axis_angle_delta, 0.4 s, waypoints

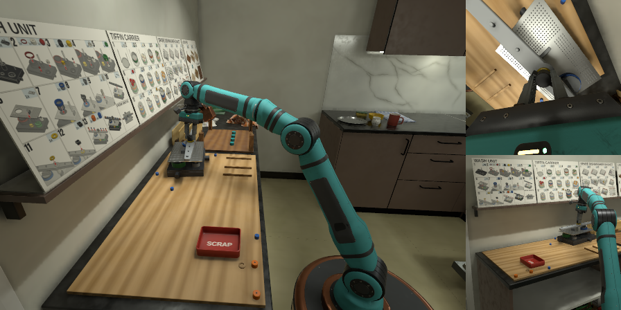R 798 -450 171, 6 13 -99, 91 -42 0, 29. Camera 574 646 579, 1 -91 -42, -100 -2 2

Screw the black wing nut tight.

position: 0.0 0.0 0.0; rotation: 0.04 0.08 -1.00 1.1; gripper: 6.4
